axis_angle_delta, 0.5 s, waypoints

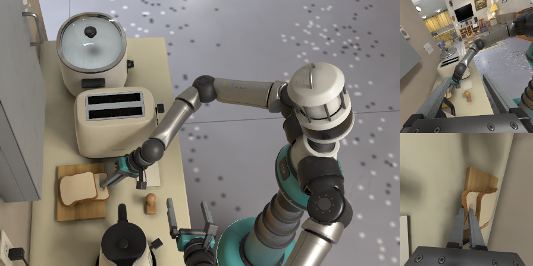R 612 -97 923, 66 6 -75, 75 4 66, 9. L 398 138 1228, 2 -95 -32, -97 6 -23, 80. Camera 546 659 2356, -16 -54 -83, -99 14 10

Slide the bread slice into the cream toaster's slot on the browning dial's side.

right position: 0.3 0.0 0.3; rotation: 0.01 0.93 0.37 0.2; gripper: 0.9
